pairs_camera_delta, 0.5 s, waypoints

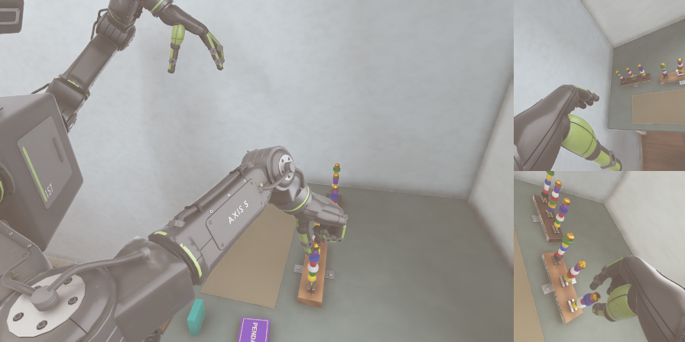R 113 142 579, 4 88 47, 92 -22 34, 7, tips 5 31 125, 26 62 126, 7 45 77, -10 41 68, -21 40 61. L -149 -256 722, 3 88 47, -97 14 -20, 96, tips 15 12 123, 21 -106 124, 4 -106 125, -13 -107 122, -28 -104 102. Base. Camera 544, -4 -88 -47

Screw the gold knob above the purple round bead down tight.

R: position x=+0 y=+0 z=+0 rotation rx=-0.1 ry=+0.0 rz=+0.0 grip=-7 thumb thumb_x=+3 thumb_y=+10 thumb_z=-1 index index_x=-1 index_y=-9 index_z=-2 middle middle_x=+0 middle_y=+0 middle_z=-1 ring ring_x=+0 ring_y=+0 ring_z=+0 little little_x=+0 little_y=+0 little_z=-1 | L: position x=+0 y=+0 z=+0 rotation rx=-0.1 ry=+0.0 rz=+0.0 | base forward=+0 left=+0 turn_left=+0.0
